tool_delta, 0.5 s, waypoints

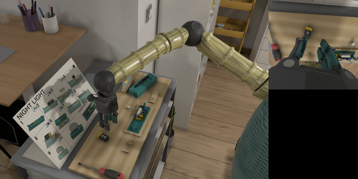R -111 910 821, 0 100 0, 56 0 83, 40. Camera 1026, 0 66 75, 100 0 0

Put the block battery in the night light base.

R514471539500501504500
